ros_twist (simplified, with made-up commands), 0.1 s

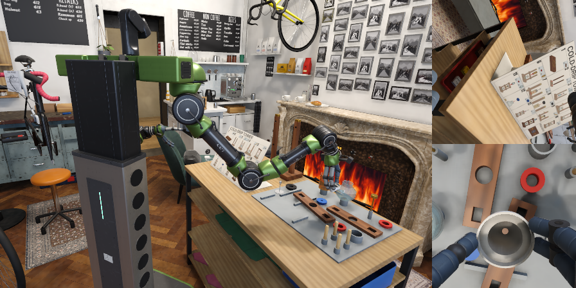R 382 -776 171, -8 -20 -98, -94 35 0, 50, tips 0 -33 145, 12 32 146, -12 35 147. L 610 195 183, 57 -72 -40, -10 -54 84, 126, tips 0 75 145, 12 -74 147, -12 -74 147. Base. Camera -728 -709 657, 87 39 -31, 42 -91 2

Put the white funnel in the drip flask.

right_twist: {linear: {x: 0.157, y: 0.177, z: 0.044}, angular: {x: 0.00, y: 0.00, z: 0.00}}
right_gripper: {position: 0.035}
right_thumb: {thumb_x: 0.000, thumb_y: 0.000, thumb_z: 0.000}
right_index: {index_x: 0.000, index_y: 0.000, index_z: 0.000}
right_middle: {middle_x: 0.000, middle_y: 0.000, middle_z: 0.000}
left_twist: {linear: {x: 0.000, y: 0.000, z: 0.000}, angular: {x: 0.00, y: 0.00, z: 0.00}}
left_gripper: {position: 0.126}
left_thumb: {thumb_x: 0.000, thumb_y: 0.000, thumb_z: 0.000}
left_index: {index_x: 0.000, index_y: 0.000, index_z: 0.000}
left_middle: {middle_x: 0.000, middle_y: 0.000, middle_z: 0.000}
cmd_vel: {linear: {x: 0.000, y: 0.000}, angular: {z: 0.00}}
